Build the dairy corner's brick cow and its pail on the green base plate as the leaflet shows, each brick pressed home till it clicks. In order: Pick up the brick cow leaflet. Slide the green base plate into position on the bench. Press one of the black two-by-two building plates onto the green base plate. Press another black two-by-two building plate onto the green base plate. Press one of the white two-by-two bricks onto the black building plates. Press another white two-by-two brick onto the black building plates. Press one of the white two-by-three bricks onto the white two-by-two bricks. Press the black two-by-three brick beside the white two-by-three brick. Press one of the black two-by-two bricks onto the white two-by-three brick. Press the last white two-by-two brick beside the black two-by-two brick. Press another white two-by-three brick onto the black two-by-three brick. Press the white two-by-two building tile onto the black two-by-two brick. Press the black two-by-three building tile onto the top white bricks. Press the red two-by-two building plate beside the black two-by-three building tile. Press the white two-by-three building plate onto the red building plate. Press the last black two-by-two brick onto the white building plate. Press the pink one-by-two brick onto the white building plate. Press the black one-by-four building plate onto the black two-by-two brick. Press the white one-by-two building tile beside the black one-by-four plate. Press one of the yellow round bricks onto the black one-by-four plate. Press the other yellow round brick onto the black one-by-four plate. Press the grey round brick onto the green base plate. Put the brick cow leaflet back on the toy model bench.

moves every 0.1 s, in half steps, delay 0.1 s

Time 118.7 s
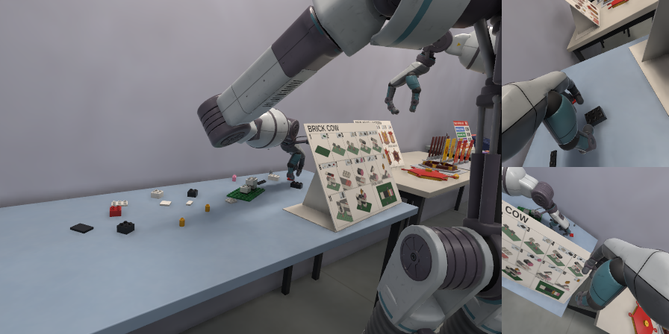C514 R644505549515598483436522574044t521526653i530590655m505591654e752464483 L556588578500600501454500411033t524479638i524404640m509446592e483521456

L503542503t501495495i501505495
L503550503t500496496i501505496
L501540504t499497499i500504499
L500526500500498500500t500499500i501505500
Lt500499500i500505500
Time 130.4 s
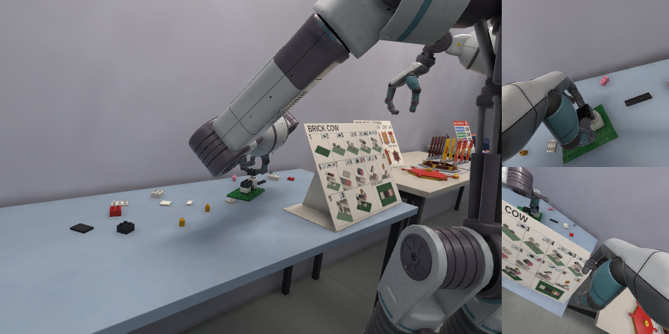C514 R644505549515598483436522574044t521526653i530590655m505591654e752464483 L508582551499600501592501461013t524466633i526420636m509445579e484535433

hold
hold
L501504499500498500500
L504508499500496500500
L501512499
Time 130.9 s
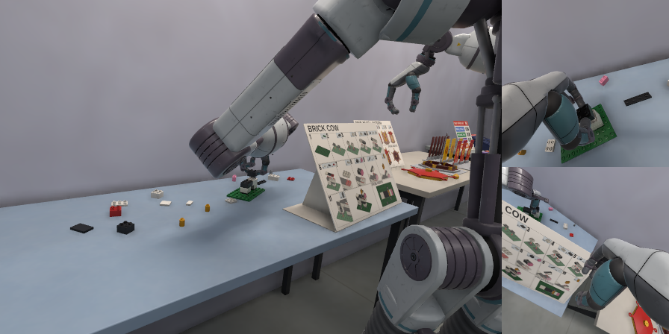C514 R644505549515598483436522574044t521526653i530590655m505591654e752464483 L508582551499600501592501461013t524466633i526420636m509445579e484535433

L500512500
L500512500
L501512499
L501516499
L501520499
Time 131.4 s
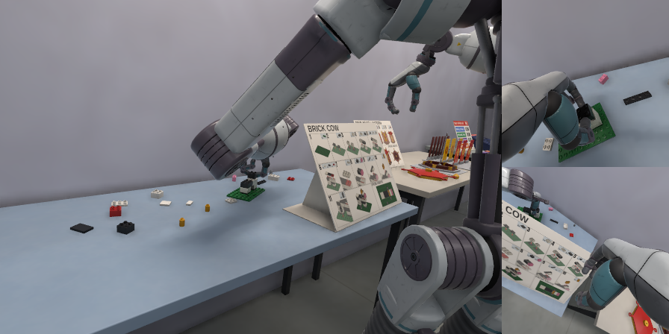C514 R644505549515598484436522574044t521526653i530590655m505591654e752464483 L508584551499600502593501462013t524466633i526420635m509445579e485536433

L503524497
L501528496
hold
L501526499497500500500
L501524499
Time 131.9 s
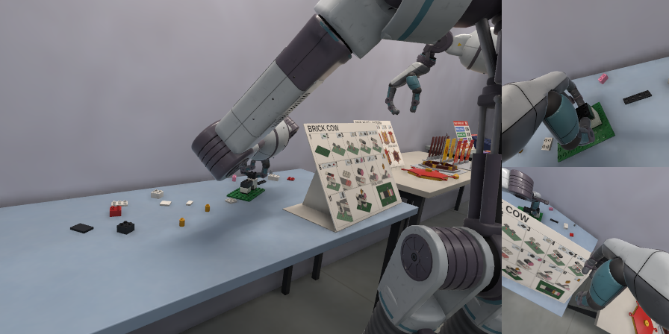C514 R645505548514598483436522574044t521526653i530590655m505591654e752464483 L508585551499600502593502462013t525466632i526419635m509445579e486537433

hold
Lt501484495i503519492m500499499
L500528497t501483494i503520491
L501532496
L501532496t502483494
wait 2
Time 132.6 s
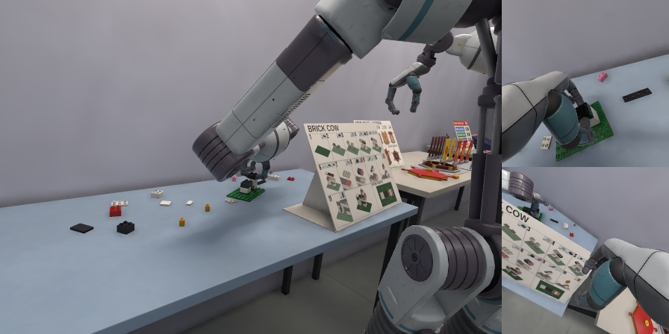C514 R645505548514598483436522574044t521526653i530590655m505591654e752464483 L509587550499600502593502462014t524466632i526419635m509444578e486537432

hold
L499510501t501487496i503516494
L499502501t500496499i501506499
L499502501t500501500i500500499
L499502501i500499500
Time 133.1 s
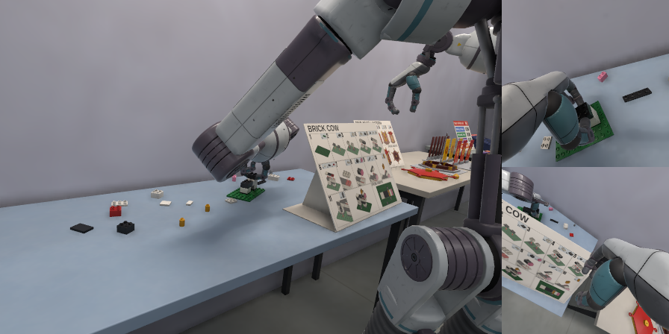C514 R644505549514598483436522574044t521526653i530590655m505591654e752464483 L509586550499600501593501462014t524466633i526419635m509444578e486537433

Lt500501500
Lt500501500i500499500
Lt500504500i499497500
L499500499t500508502i499492500m500501504
L499480499t500512504i499489501m500502509e490490504
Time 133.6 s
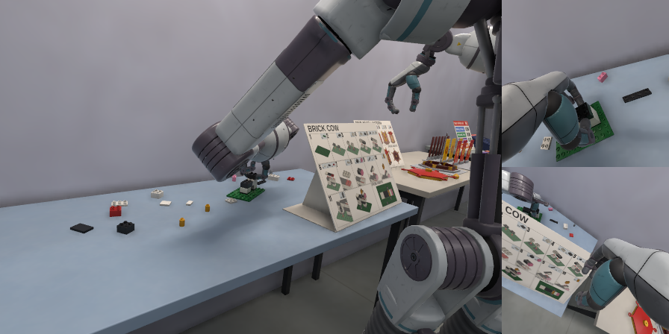C514 R644504549515598484436522574044t521526653i530590655m505591654e752464483 L508586551499600501593501462018t524468633i526417635m509444578e486537433

L496458499t497509505i498490504m500502509e484484507
L486448494t499504503m500501509
L473454484500498500500i499498503m500500506
L446466472t500500501
L422478462499496499500
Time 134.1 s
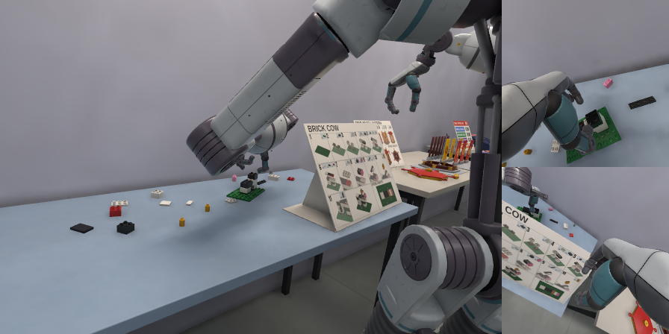C514 R644504549514598484436522574044t521526653i530590655m505591654e752464483 L505576549499600502593502463034t523479638i523404639m509446591e482534432

L401488452t500500501m500500501e439462442
L390496446499496499500e435454432
L386498445499494501500e438452429
L386498445500494500500e445450431
L386500445499494499500e448446431
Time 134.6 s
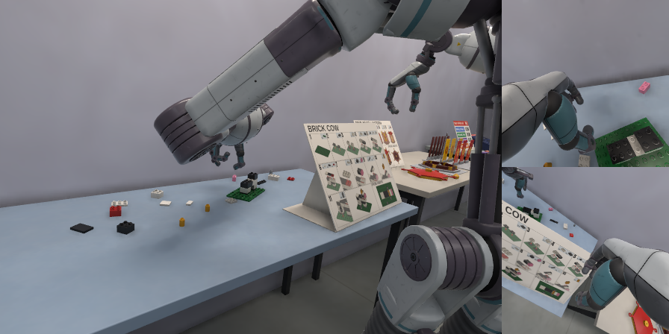C514 R644504549514598484436522574044t521526653i530590655m505591654e752464483 L479573537499600501594501466034t523480639i523405640m509446593e466524416

L386498445499494499500e452442435
L386498445500492500500e456440439
L387500446499492501500e459440442
L394502450499494501500
L404504455500496500500
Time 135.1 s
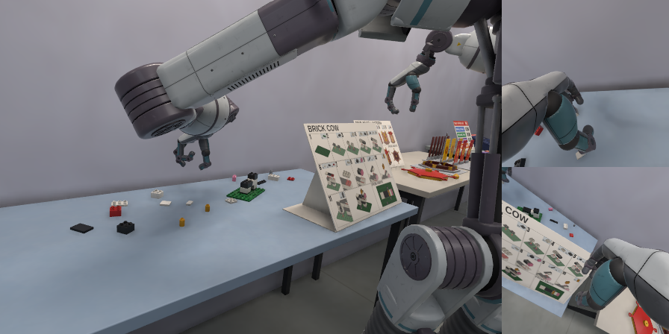C514 R644504549514598484436522574044t521526653i530590655m505591654e752464483 L448573522500600500596500472034t523480639i523405640m509446593e454508399

L417512462500496500500
L429524466
L445540473500498500500e497492483
L459550482500496500500e503506492
L476556490
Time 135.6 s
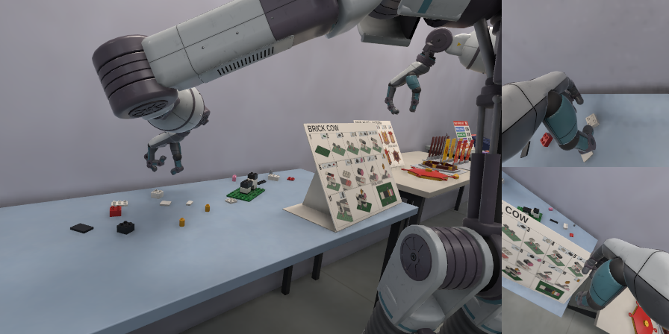C514 R644505549514598484436522574044t521526653i530590655m505591654e752464483 L427579511501600500597499475034t523480639i523405640m509446593e450500390

L489554494
L496530499
hold
hold
hold
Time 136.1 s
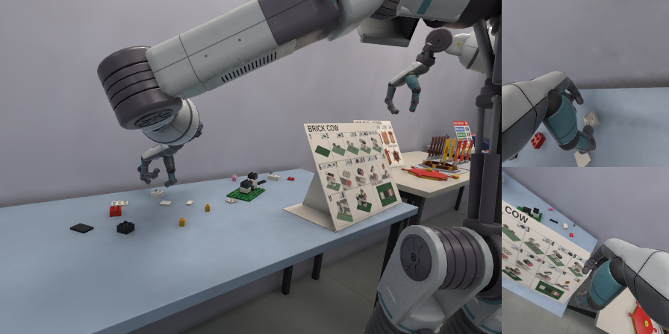C514 R644505549515598484436522574044t521526653i530590655m505591654e752464483 L424589510501600500597499476034t523480639i523405640m509446593e452504390

L497522497501498501500t501498496i501502497
L494542494501496501500t501495494i501505495
L497550494t501495495
L499540499i501504498
L500524500t500498500i500504500
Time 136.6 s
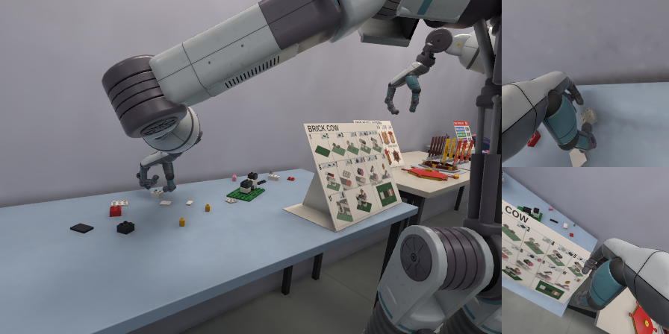C514 R644505549515598483436522574044t521526653i530590655m505591654e752464483 L423596509500600500598500478027t524475634i525409635m509446593e454509391

Li501505500
L500500500t500498500i500505500
Lt500495500i500505500
Li500505500
Lt500496500i500505500
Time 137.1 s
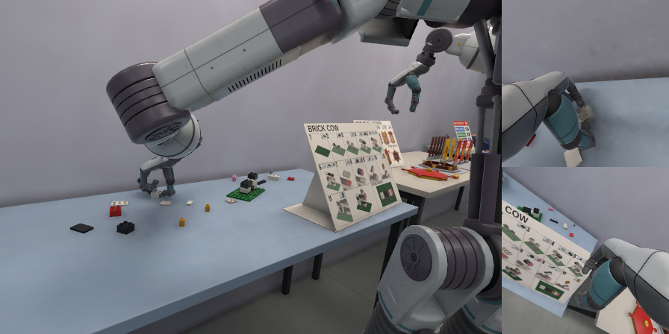C514 R644505549515598483436522574044t521526653i530590655m505591654e752464483 L423599509500600500598500478021t524472633i525416635m509446593e455511391

Lt500497500i500505500
Lt500502500i500501500
Lt501496498i501505498m500500498
Lt501489496i502510495m500500496
L500498500t502484494i503514493
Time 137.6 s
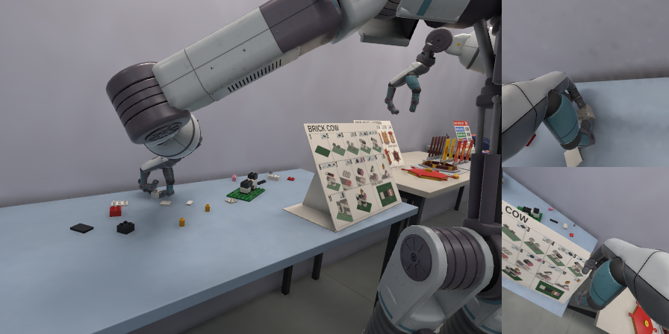C514 R644505549515598483436522574044t521526653i530590655m505591654e752464483 L423599509500600500598500478016t524470633i526420635m509446592e455511391

L500482500t501487495m500500496e490484499
L504466501t501485495i503516493m500500496
L523462509m500500496
L548470517500502500500m500500496
L575472530500504500500m500500496
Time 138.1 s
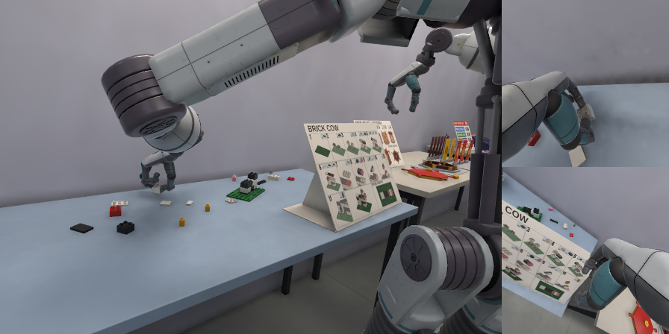C514 R644505549515598484436522574044t521526653i530590655m505591654e752464483 L425593510500600501598500478013t524466633i527420635m509446586e454508391

L596472540500506500500e514524528
L609474544497506500500m500500496e518530535
L612474544497508500500e523534542
L612476544499508499500e527538544
L610472545500508500500i502517492m500498499e530538547
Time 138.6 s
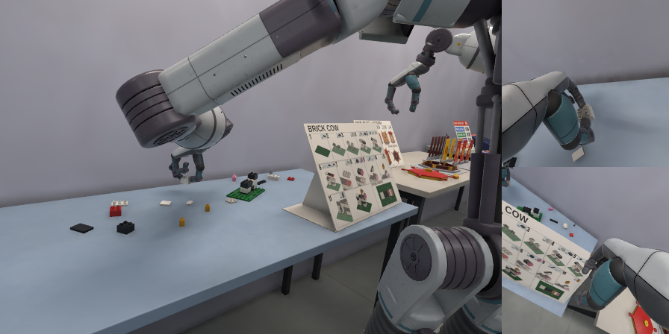C514 R644505549515598483436522574044t521526653i530590655m505591654e752464483 L450585520499600500596501473013t524466633i527420636m509446580e458514398

L610472545500508500500e532540552
L612474544499510499500e535540555
L612476544499508499500e540540559
L609474547501508499500e544538564
L603478544500508500500e545536562
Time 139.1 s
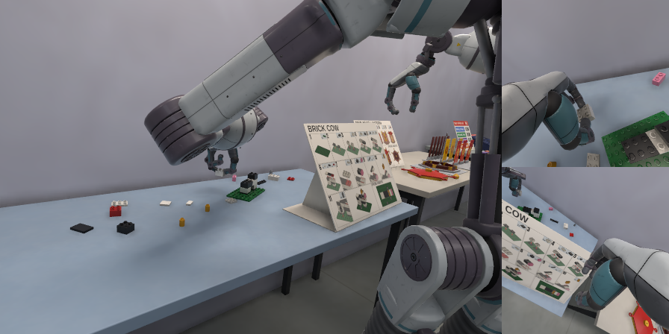C514 R644505549515598483436522574044t521526653i530590655m505591654e752464483 L480578532499600501594501466014t524466633i526420636m509444579e467525412

L593486537499506499500e545532557
L574502531e541526544
L554520523499502499500
L530538510500502500500
L513542504
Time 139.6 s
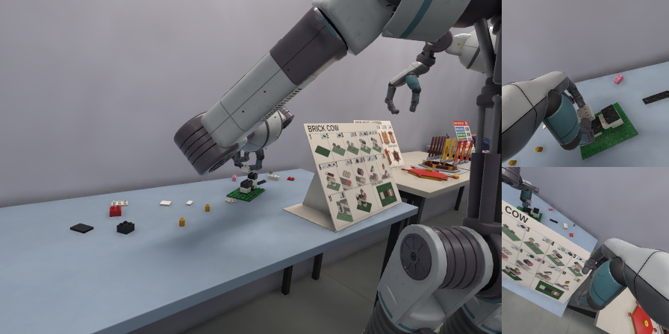C514 R644505549515598483436522574044t521526653i530590655m505591654e752464483 L502576541500600500592500462014t524466633i526420636m509444579e478533425

L503530500
hold
hold
hold
L501504504
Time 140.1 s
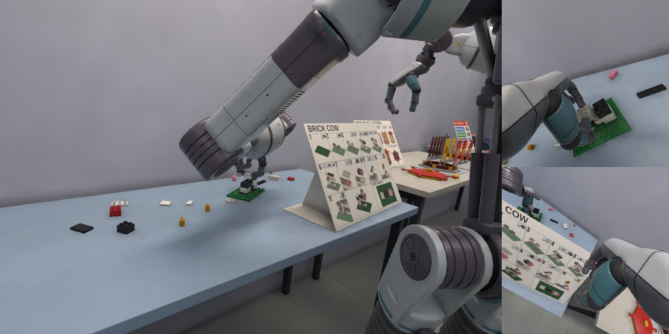C514 R644505549515598484436522574044t521526653i530590655m505591654e752464483 L504582542499600501592501461014t524466633i526420636m509444579e480535425

L503508508501500501500
L503510508
L500510503
L500510500
L501512499
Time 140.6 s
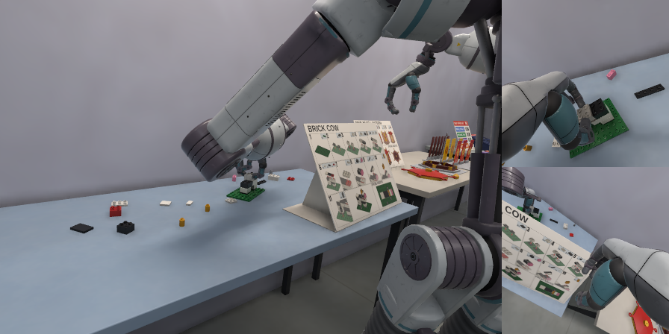C514 R644505549515598483436522574044t521526653i530590655m505591654e752464483 L505584543499600501592502461014t524466633i526420636m509444579e481535426

L501518499
L500522497500500500500
L501526496
L501530496
hold
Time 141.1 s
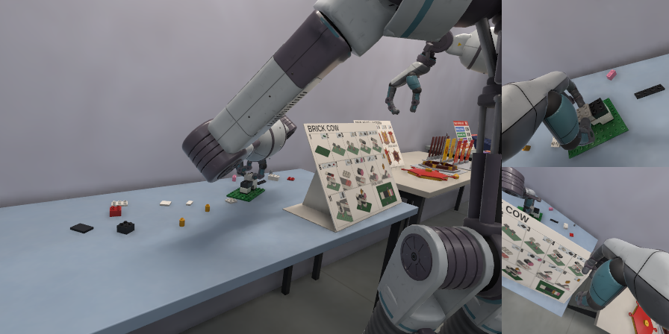C514 R645505548514598483436522574044t521526653i530590655m505591654e752464483 L505584543498600503592502461014t524466633i526420635m509444579e482536425

hold
hold
L501516499
L501508499
L501500499e494496503
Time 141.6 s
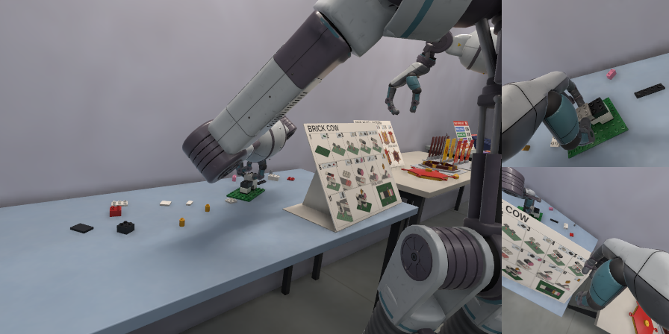C514 R644505549514598483436522574044t521526653i530590655m505591654e752464483 L505585543499600502592502461014t525466633i526420635m509444579e482536425

L500492500
L500492500
hold
hold
hold
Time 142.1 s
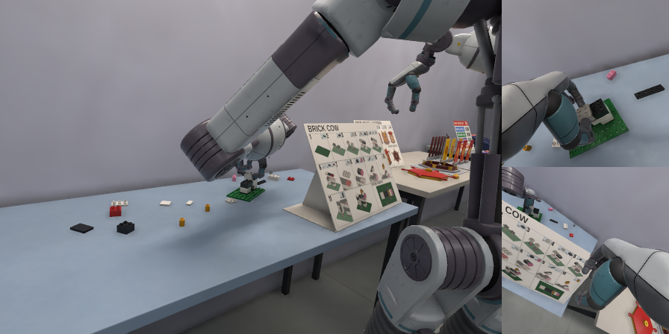C514 R644504549515598484436522574044t521526653i530590655m505591654e752464483 L505583543499600502592502461014t524466633i526420636m509444579e481535426

hold
hold
hold
L499502499
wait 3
L501502499501498501500
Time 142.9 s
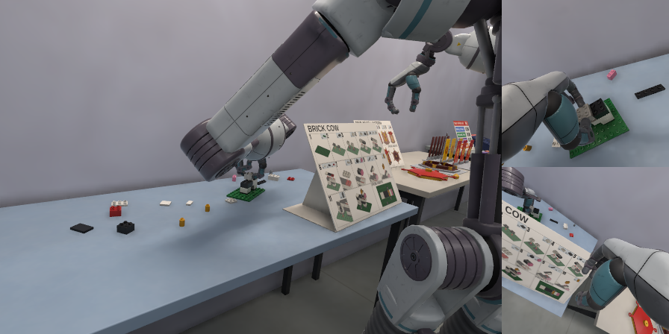C514 R644504549515598484436522574044t521526653i530590655m505591654e752464483 L504584543499600502592502461014t524466633i526420636m509444579e481535425

L501504499503498503500
L501508499
L501510499
L501512499
L501516499
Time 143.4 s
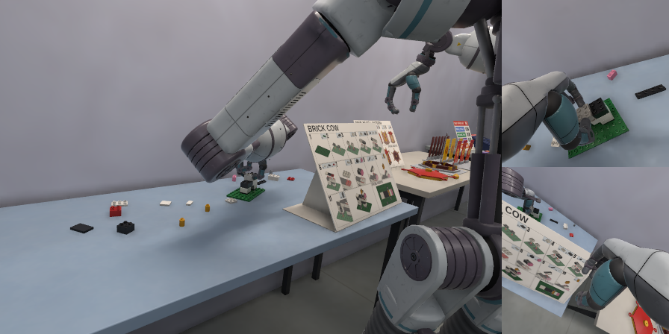C514 R644504549514598484436522574044t521526653i530590655m505591654e752464483 L505584543497600503592504462014t524466633i526420636m509444579e481536425

L501520499500500500500
L501524499
L501528499
L501532499
hold
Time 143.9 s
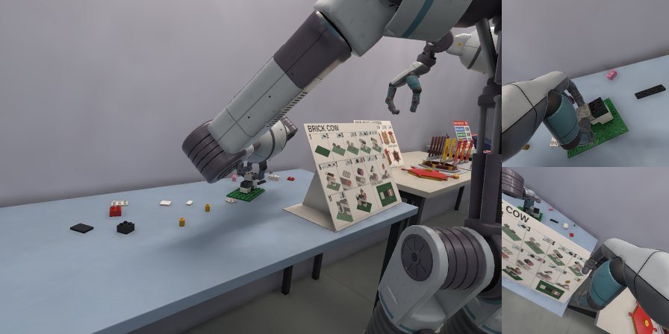C514 R645505548514598484436522574044t521526653i530590655m505591654e752464483 L505585543497600504593504462014t524466632i526419635m509444579e482536425

hold
hold
hold
L500516500t501489497i502513495
L500504500t500496499i500505499
L500502500t500501500i499500500
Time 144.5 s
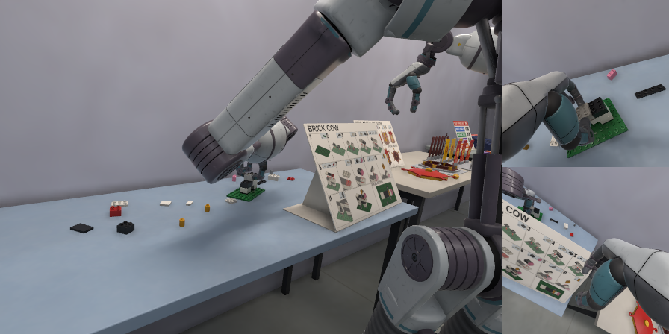C514 R645505548514598483436522574044t521526653i530590655m505591654e752464483 L505585543497600504593504462014t524466632i526419635m509444579e482536425

Li500499500
Lt500502500
Li500499500
Lt500503500i500498500
Lt500503500i500498500
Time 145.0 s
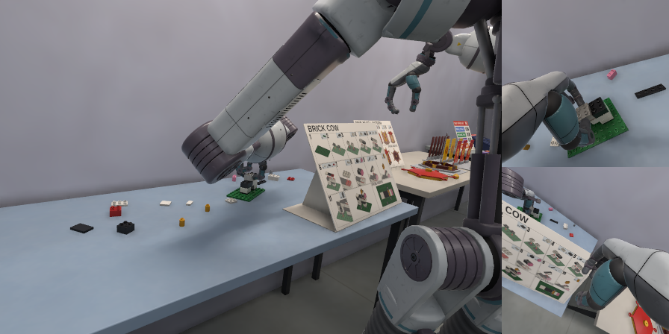C514 R644504549514598484436522574044t521526653i530590655m505591654e752464483 L505585543497600503592504462017t524468632i526417635m509444579e482536425

L500496500
L500492500t500500501i499498500m500501506
L499492499m500500507
Lm500500507
Lm500500507
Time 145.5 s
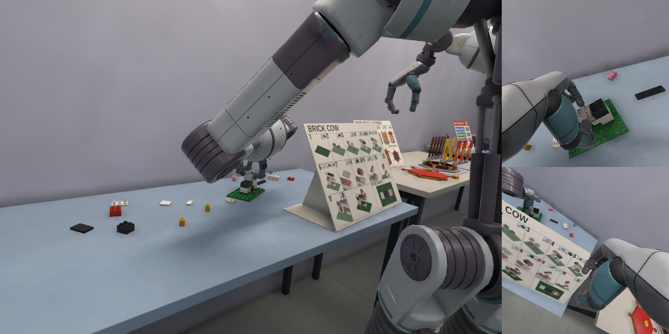C514 R644504549515598484436522574044t521526653i530590655m505591654e752464483 L505583543497600504592504462020t524470633i525414635m509444585e481536425

L500504500m500501506
Lm500501505
hold
Lt500497500i500504500m500500502
Lt500495500i501505500
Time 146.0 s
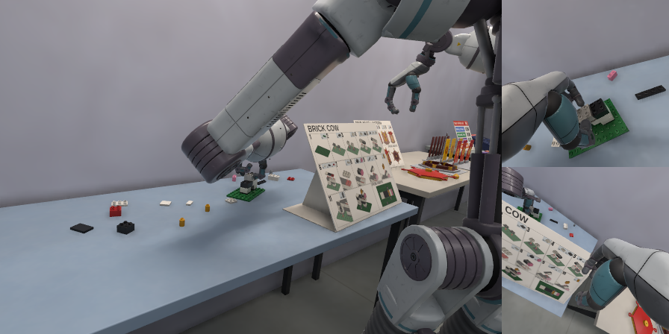C514 R644504549515598484436522574044t521526653i530590655m505591654e752464483 L505584543497600503592504462019t524470633i525414635m509445592e481536425

Li501505500
Lt500501500i500501500
Lt501497499i501505498m500500498
Lt501490496i501511495m500501496
Lt502485494i503514493
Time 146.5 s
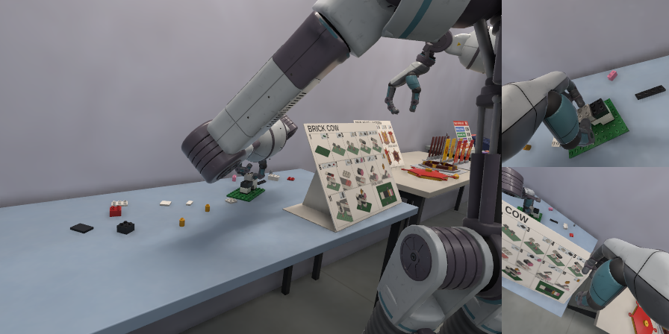C514 R644505549515598484436522574044t521526653i530590655m505591654e752464483 L505584543497600503592504462013t524466633i526419635m509445591e481536425

Lm500500496
Lt502485495i503515494m500500496
Lt501485495m500500496
Lm500500496
Lt501485494m500500496
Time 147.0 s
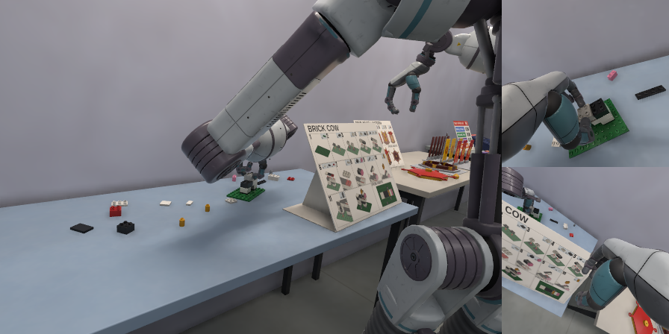C514 R644505549515598484436522574044t521526653i530590655m505591654e752464483 L505584543497600503592504462012t525465633i527419635m509446585e481536425

hold
L500498500m500500496
L500494500
L500494500
L500496500m500498498
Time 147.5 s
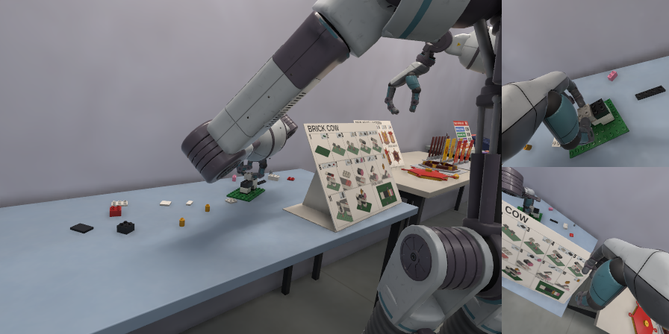C514 R644505549515598483436522574044t521526653i530590655m505591654e752464483 L505583543497600503592504462012t524465633i527419635m509446580e481536425

hold
hold
hold
L501502499499494501500
L503504500500490503500
L503508500e506502508
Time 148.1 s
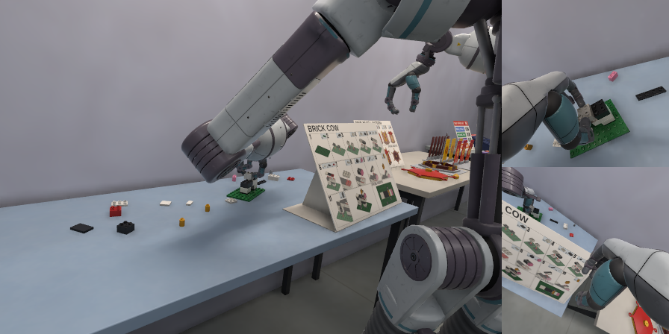C514 R644505549515598484436522574044t521526653i530590655m505591654e752464483 L505583543497600503593504464013t524465633i527419635m509444578e482536425

L501512499
L499512499
L501514499
L501516499
L501520499
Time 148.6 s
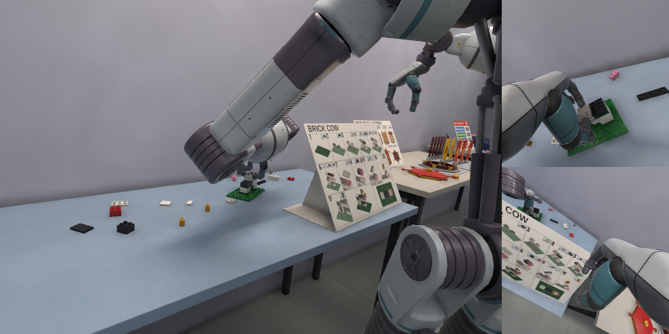C514 R644504549515598484436522574044t521526653i530590655m505591654e752464483 L505584543496600504594505466013t524465633i527419635m509444578e483537426

L501520499
L500522497
L501522496
hold
hold
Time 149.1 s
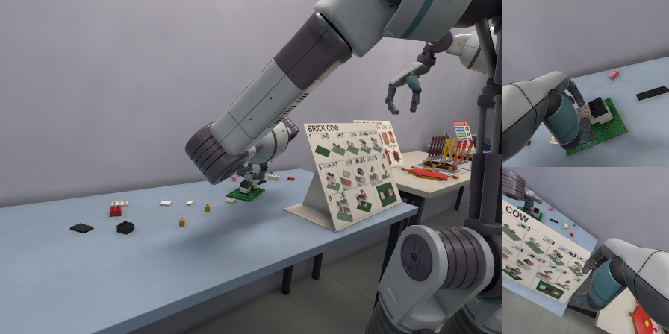C514 R645505549514598483436522574044t521526653i530590655m505591654e752464483 L505585543496600504594505466013t524465632i527418635m509444578e483537426

L501510499t501493498i501509497
L500502500t500500501i500501500
L500500500t500501500i500499500
hold
Lt500502500
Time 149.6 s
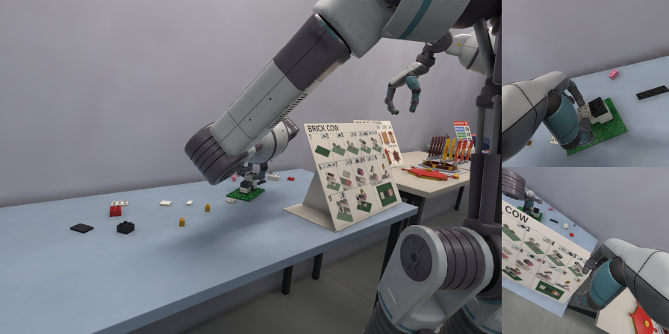C514 R644505549515598483436522574044t521526653i530590655m505591654e752464483 L505585543496600503594505466015t524466632i527417635m509444578e483537426

Lt500502500i500499500
Lt500506500i499495500m500500501
L500498500t500510501i498490500m500501506
L500478500t498511507i497488505m500501507
L501456501500502500500t499506505i498493505m500500507
